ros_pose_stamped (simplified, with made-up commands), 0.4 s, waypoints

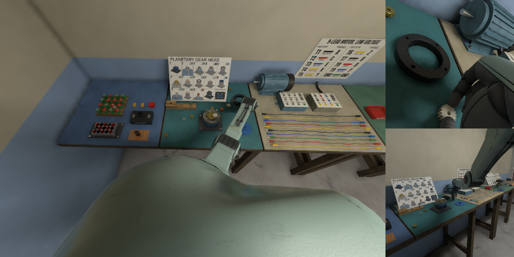R 557 -588 885, 2 -3 -100, 48 -87 4, 9, tips 22 36 129, 24 74 131, 8 53 85, -14 48 75. Base. Camera 93 -23 1712, 48 -17 -86, -33 -94 0
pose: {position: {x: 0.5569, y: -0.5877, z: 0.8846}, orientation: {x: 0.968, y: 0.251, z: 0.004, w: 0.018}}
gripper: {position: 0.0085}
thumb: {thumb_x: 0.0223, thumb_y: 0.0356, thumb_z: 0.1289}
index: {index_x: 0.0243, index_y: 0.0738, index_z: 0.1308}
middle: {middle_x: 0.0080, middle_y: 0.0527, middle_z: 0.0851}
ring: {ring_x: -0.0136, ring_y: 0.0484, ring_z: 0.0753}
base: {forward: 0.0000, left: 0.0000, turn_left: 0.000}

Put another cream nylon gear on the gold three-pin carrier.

pose: {position: {x: 0.5591, y: -0.5671, z: 0.9272}, orientation: {x: 0.960, y: 0.278, z: 0.005, w: 0.018}}
gripper: {position: 0.0000}
thumb: {thumb_x: 0.0232, thumb_y: 0.0445, thumb_z: 0.1248}
index: {index_x: 0.0258, index_y: 0.0639, index_z: 0.1258}
middle: {middle_x: 0.0080, middle_y: 0.0527, middle_z: 0.0781}
ring: {ring_x: -0.0136, ring_y: 0.0495, ring_z: 0.0702}
